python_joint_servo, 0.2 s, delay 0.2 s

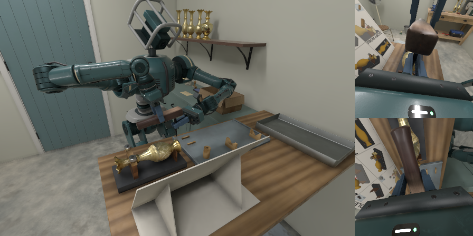R joints 126 67 -105 126 -70 80 -19, 373 -219 1069, 16 23 -96, -97 24 -11, 38. L joints 75 24 -86 101 127 -26 -61, 395 -151 1016, -13 -95 -27, -98 17 -12, 8. Torso joints 376. Base. Camera 861 -569 1379, -65 60 -46, 67 74 2
right.servo_j([2.193, 1.173, -1.837, 2.195, -1.215, 1.404, -0.333])
right.gripper.move(0.038)
left.servo_j([1.305, 0.413, -1.501, 1.758, 2.217, -0.462, -1.070])
left.gripper.move(0.008)
torso.move(0.376)
base.move(0.000, 0.000, 0.000)

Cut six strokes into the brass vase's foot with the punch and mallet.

right.servo_j([2.354, 1.095, -1.716, 2.048, -1.012, 1.598, -0.330])
right.gripper.move(0.001)
left.servo_j([1.303, 0.411, -1.507, 1.752, 2.212, -0.462, -1.072])
left.gripper.move(0.000)
